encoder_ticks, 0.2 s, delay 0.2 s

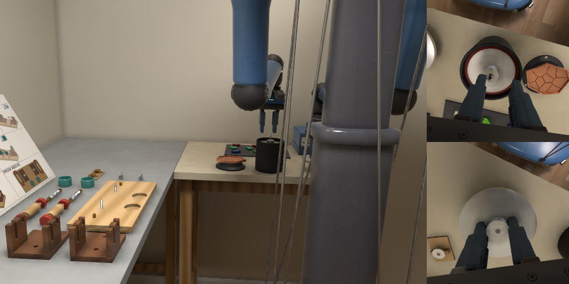R joints -20 0 93 0 -93 -10, 414 -93 59, 0 0 -100, -50 87 0, 31. L joints -20 1 108 0 -109 20, 413 93 151, 0 0 -100, 0 100 0, 34. Torso joints 823. Base. Camera -934 331 409, 97 -3 -22, -3 -100 3
1816,2048,3103,2045,993,1938,31,1818,2055,3282,2047,809,2281,34,823,0,0,2048

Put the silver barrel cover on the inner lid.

1748,2102,3196,2046,844,2005,0,1972,2045,3311,2048,791,2266,48,823,0,0,2048
